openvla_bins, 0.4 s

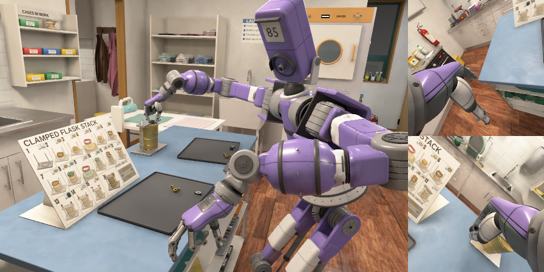R -242 -72 1361, -4 96 27, -99 -7 14, 6, tips 15 33 124, 15 64 124, 7 45 63, -10 42 56. L -15 258 661, -4 96 28, 93 -6 36, 96, tips 15 9 124, 24 -102 125, 6 -102 125, -10 -40 66. Base. Camera 536, 4 -96 -28

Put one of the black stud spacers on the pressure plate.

89 102 187 127 152 136 0 128 128 128 128 128 128 128 128 128 128 128 128 128 128 128 128 128 128 255 128 128 128 128 128 128 128 128 128 128 128 128 128 128 128
